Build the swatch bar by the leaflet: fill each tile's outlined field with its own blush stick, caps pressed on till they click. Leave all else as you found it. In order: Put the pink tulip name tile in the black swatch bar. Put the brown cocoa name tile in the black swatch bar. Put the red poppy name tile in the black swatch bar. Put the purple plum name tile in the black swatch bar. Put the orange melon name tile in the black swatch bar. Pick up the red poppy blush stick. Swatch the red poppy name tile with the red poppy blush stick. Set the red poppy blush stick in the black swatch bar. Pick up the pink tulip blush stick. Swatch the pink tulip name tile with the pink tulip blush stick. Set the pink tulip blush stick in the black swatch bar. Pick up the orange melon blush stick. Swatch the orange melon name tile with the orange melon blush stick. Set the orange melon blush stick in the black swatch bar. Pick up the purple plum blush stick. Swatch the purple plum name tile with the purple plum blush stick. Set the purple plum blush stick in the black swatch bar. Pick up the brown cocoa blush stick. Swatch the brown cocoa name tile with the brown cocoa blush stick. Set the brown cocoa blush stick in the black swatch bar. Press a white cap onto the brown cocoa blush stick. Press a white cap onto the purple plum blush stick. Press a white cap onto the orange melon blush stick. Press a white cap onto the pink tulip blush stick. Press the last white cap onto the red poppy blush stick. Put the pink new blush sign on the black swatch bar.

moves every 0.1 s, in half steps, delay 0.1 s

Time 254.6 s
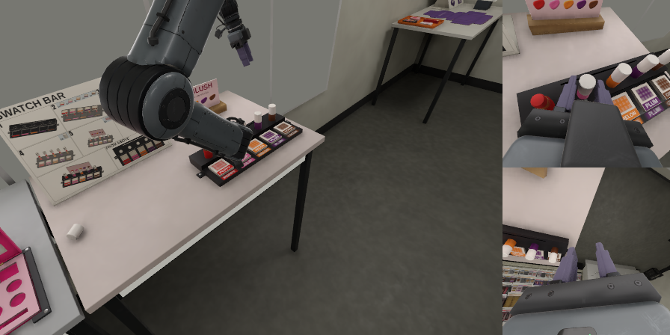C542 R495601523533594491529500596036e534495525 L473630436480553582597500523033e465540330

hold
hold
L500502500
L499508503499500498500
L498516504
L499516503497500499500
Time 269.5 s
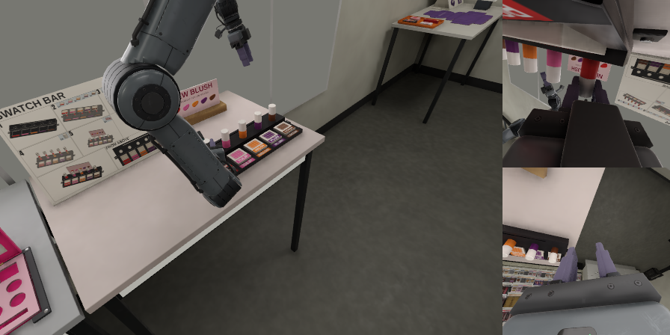C542 R495601523533594491529500596036e534495525 L458628423478521595403500477027e456544343

L500492500
L500496500
hold
hold
L500508500
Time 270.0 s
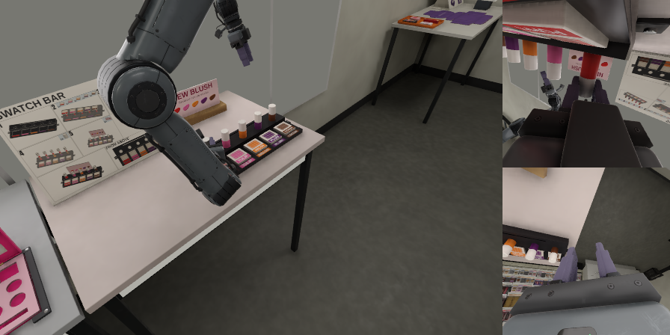C542 R495601523533594491529500596036e534495525 L458627423478521595403500477027e456543342

L500514500
hold
hold
hold
L500500500500500500517
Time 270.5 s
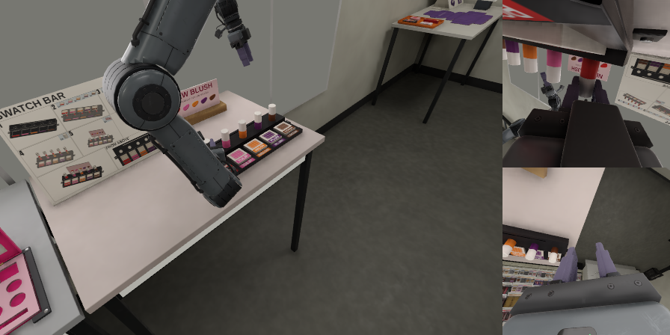C542 R495601523533594491529500596036e534495525 L458629423478521595403500477027e457544343

hold
hold
hold
hold
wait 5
R499478498e500476504 L502498492
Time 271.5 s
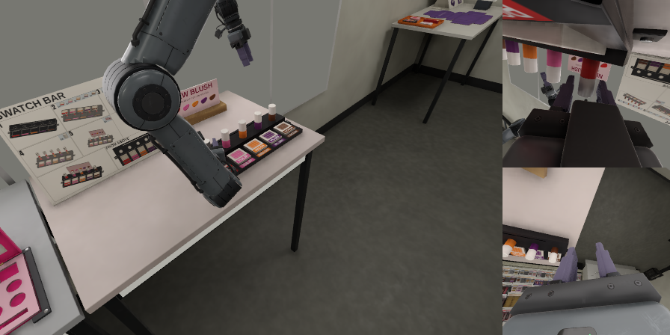C542 R495601523533594491529500596036e534495525 L458629423478521595403500477044e457544343

R496452498500506500500e499456510 L505492485
R481428493500526500500e503444508 L507488477e507486474
R467414486500546500500e499436506 L507484470
R457418480500558500500e499442498 L510480460499500498500
R450432477500566500500e502460503 L508476457494500499500
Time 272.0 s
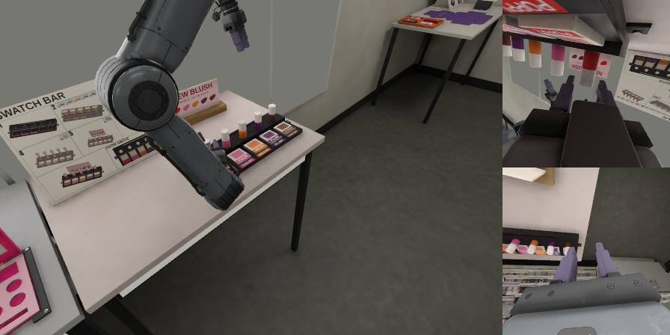C542 R488582520528594481557499582036e534480526 L460625416478521595403500477044e457540337

R449446476500570500500e505480504 L506480458483500496500e480446461
R448458478502570499500e506490506 L504482462472500494500
R447474480502570499500e506500510 L502484466467500493500
R447488480500572500500e511516510 L502486470466500491500
R447498480500572500500 L503486472465500489500
